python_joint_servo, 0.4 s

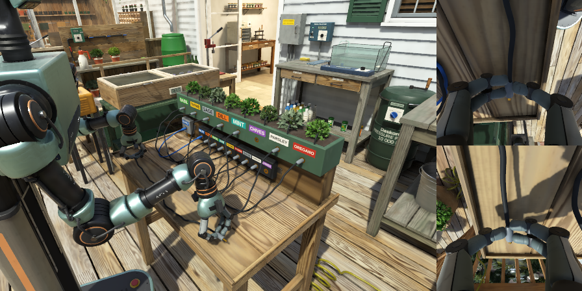R joints 8 -8 108 -21 -108 -34, 468 -253 28, 11 -21 -97, 89 45 1, 5, tips 0 -12 130, 12 8 131, -12 12 131. L joints -27 32 138 20 -111 31, 256 338 27, -3 19 -98, -99 -16 0, 5, tips 0 12 129, 12 -9 130, -12 -11 131. Torso joints 708. Base. Camera 296 -778 629, 29 84 -47, 94 -34 -3
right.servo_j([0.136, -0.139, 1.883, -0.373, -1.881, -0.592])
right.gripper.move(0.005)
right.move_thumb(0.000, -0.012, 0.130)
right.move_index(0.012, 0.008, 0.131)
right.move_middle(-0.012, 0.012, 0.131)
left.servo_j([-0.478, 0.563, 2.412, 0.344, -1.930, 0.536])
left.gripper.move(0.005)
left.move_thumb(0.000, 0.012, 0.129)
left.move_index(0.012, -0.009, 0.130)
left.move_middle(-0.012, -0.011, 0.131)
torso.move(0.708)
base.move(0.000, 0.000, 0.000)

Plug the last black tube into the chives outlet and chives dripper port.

right.servo_j([0.148, -0.134, 1.923, -0.343, -1.935, -0.595])
right.gripper.move(0.000)
right.move_thumb(0.000, 0.007, 0.117)
right.move_index(0.012, -0.007, 0.121)
right.move_middle(-0.012, -0.007, 0.121)
left.servo_j([-0.485, 0.618, 2.466, 0.395, -1.932, 0.595])
left.gripper.move(0.000)
left.move_thumb(0.000, -0.006, 0.117)
left.move_index(0.012, 0.006, 0.121)
left.move_middle(-0.012, 0.006, 0.121)
